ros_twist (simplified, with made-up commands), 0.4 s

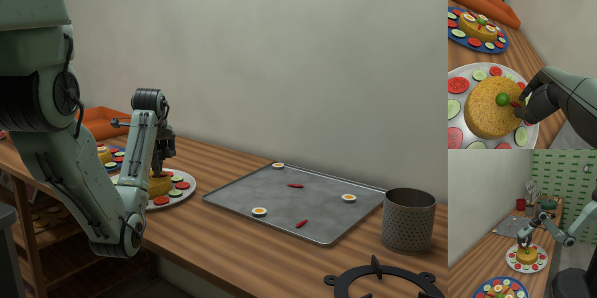R 608 197 72, 0 0 -100, 90 43 0, 8, tips 19 37 148, 21 75 150, 8 53 89, -13 48 79. Base. Camera -354 -586 547, 82 47 -33, 49 -87 -4

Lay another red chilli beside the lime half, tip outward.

twist: {linear: {x: 0.057, y: -0.119, z: 0.024}, angular: {x: -0.05, y: -0.02, z: -0.13}}
gripper: {position: 0.008}
thumb: {thumb_x: 0.000, thumb_y: 0.000, thumb_z: 0.000}
index: {index_x: 0.000, index_y: 0.000, index_z: 0.000}
middle: {middle_x: 0.000, middle_y: 0.000, middle_z: 0.000}
ring: {ring_x: 0.000, ring_y: 0.000, ring_z: 0.000}
cmd_vel: {linear: {x: 0.000, y: 0.000}, angular: {z: 0.000}}
